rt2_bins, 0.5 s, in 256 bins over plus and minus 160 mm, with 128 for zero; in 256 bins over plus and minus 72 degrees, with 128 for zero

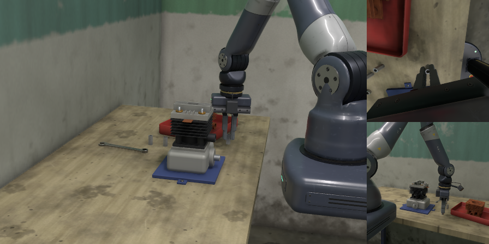R 332 -286 805, 1 0 -100, -98 -19 -1, 11. Base. Camera 203 1101 1238, 18 -94 -27, -98 -20 3

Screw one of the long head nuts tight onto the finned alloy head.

0 131 143 218 128 128 154 255 128 128 128
